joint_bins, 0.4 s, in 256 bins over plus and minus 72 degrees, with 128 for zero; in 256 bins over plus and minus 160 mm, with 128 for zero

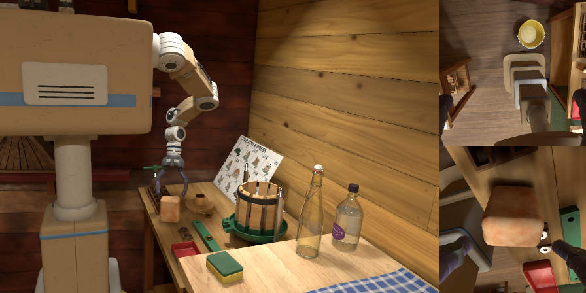R joints 49 44 -85 72 -73 -5 -135, 241 -348 928, -35 13 -93, -34 -94 0, 86, tips 0 -52 146, 0 51 146. L joints 157 -9 -146 71 -50 82 -105, 390 123 1491, 0 0 -100, 0 -100 0, 126, tips 0 75 146, 0 -74 147. Torso joints 759. Base. Camera -1060 -61 1476, 91 -34 -25, -33 -94 6

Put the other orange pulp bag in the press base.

125 123 126 118 133 129 123 174 128 128 128 128 128 128 128 128 128 128 128 128 128 255 128 128 128 128 128 128 128 128 128 128
